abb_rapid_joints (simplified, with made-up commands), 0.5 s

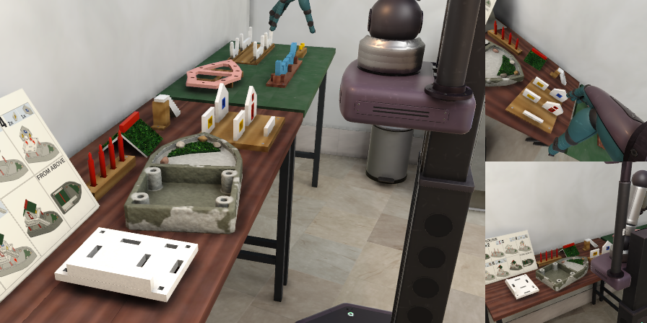R joints 83 16 25 114 42 39 -91, 346 -302 340, 0 0 -100, 100 0 0, 96, tips 15 -12 123, 21 106 124, 4 106 125, -13 107 122, -28 104 102. Torso joints 833. Camera 50 1208 635, 25 -87 -43, -96 -29 1
MoveAbsJ [83.0,15.8,24.6,114.4,42.0,39.2,-90.7], v10, fine, tool0;
g_MoveTo 96.0;
Set_thumb [14.9,-12.0,123.1];
Set_index [21.1,105.6,124.2];
Set_middle [3.9,106.3,125.3];
Set_ring [-12.6,106.7,121.6];
Set_little [-28.2,104.4,102.2];
Set_torso [833.2];

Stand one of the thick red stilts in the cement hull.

MoveAbsJ [83.0,16.9,24.8,114.9,42.5,38.0,-91.9], v150, fine, tool0;
Set_torso [784.1];
